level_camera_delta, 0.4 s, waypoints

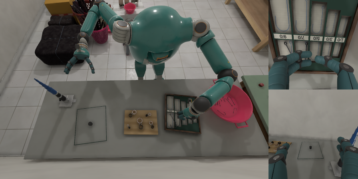R -323 582 403, 4 14 -99, -99 -12 -6, 126, tips 0 -75 146, 12 74 147, -12 74 147. L 321 782 173, 2 100 -5, 99 -3 -10, 6, tips 0 12 129, 12 -11 130, -12 -11 130. Base. Camera 1567, -1 90 44, 100 1 0

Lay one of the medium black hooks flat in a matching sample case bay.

R500500500i500500500m500500500 L647457547471476483499t500500500i500500500m500500500
